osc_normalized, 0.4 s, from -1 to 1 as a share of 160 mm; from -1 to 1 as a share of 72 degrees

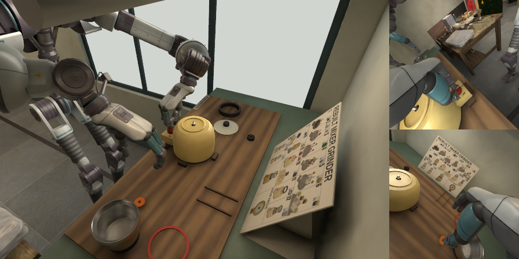R 677 -214 198, 0 1 -100, 98 19 0, 85, tips 22 5 153, 34 111 155, 9 110 155. L 590 56 106, 0 1 -100, 25 97 1, 0, tips 21 -45 153, 23 -76 156, 8 -54 93. Base. Camera 1026 -507 629, -40 67 -62, 87 50 -2

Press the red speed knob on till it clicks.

[0.000, 0.000, 0.000, 0.000, 0.000, 0.000, -0.43, 0.000, 0.000, 0.000, 0.000, 0.000, 0.000, 0.000, 0.000, 0.000, -0.015, -0.016, 0.097, 0.000, 0.000, 0.000, 1.00, 0.000, 0.000, 0.000, 0.009, 0.040, -0.013, 0.000, 0.000, 0.000, 0.000, 0.000, 0.000]
